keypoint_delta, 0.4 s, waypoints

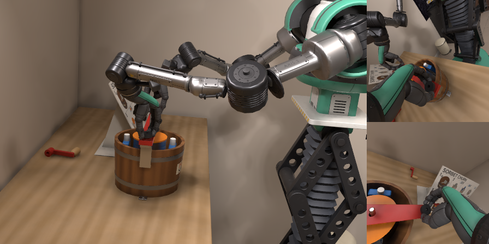R -57 434 1546, -1 100 -1, -84 0 54, 23, tips 15 27 124, 24 65 125, 7 66 125, -10 43 56, -22 42 51. L -68 437 1302, 0 100 1, -58 1 -81, 23, tips 15 -29 124, 24 -68 125, 6 -66 125, -10 -42 56, -22 -42 51. Base. Camera 645, 2 29 96, 100 -8 0

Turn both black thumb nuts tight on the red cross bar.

R501498501490501512510501490t500501500i500500499m500500500r500500500l500500500 L501498500511501509489501491t500499500i500501500m500501500r500500500l500500500 B500500500
